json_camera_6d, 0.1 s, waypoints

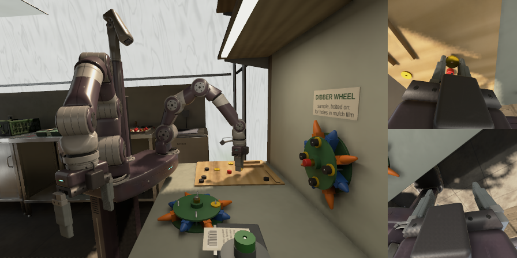R -243 204 443, 5 99 14, -43 14 -89, 94. L 239 203 1000, 4 99 15, -51 15 -84, 31. Base. Camera 403, -4 -99 -15
{"right": {"position": [-0.243, 0.204, 0.443], "rotation": [0.904, 0.018, -0.427, -0.425, 0.145, -0.893], "gripper": 0.094}, "left": {"position": [0.239, 0.203, 1.000], "rotation": [0.856, 0.041, -0.515, -0.514, 0.151, -0.844], "gripper": 0.031}, "base": [0.000, 0.000, 0.000]}

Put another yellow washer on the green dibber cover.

{"right": {"position": [-0.243, 0.204, 0.443], "rotation": [0.904, 0.025, -0.427, -0.426, 0.150, -0.892], "gripper": 0.094}, "left": {"position": [0.190, 0.179, 0.940], "rotation": [0.935, 0.009, -0.354, -0.351, 0.151, -0.924], "gripper": 0.000}, "base": [0.000, 0.000, 0.000]}
